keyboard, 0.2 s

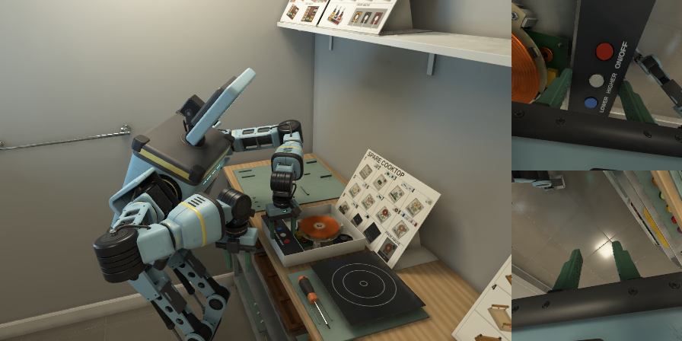R -78 704 884, 0 100 1, 98 1 -22, 44. L 65 787 1165, 0 100 0, -96 0 -28, 69. Base. Camera 855, -2 42 91, 100 4 0

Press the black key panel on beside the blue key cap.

R> d7 f2 s2 z40 L> f1 z21
